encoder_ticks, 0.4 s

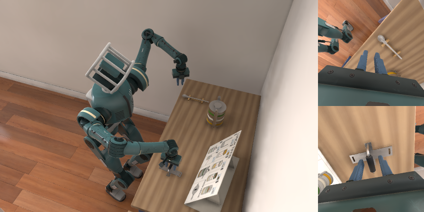R joints 112 20 -126 84 -64 66 -44, 512 -105 49, -1 1 -100, -99 -11 0, 42. L joints 33 123 -28 125 117 -82 147, 267 429 171, 0 0 -100, 75 66 0, 20. Torso joints 353. Base. Camera 930 -869 1527, -37 57 -74, 85 53 -1
3323,2271,618,3007,1323,2801,1549,42,2426,3449,1724,3475,3384,1116,3720,20,353,0,0,2048

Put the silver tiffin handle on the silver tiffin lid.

3324,2270,618,3007,1323,2800,1549,2,2427,3449,1724,3475,3384,1115,3720,20,353,0,0,2048
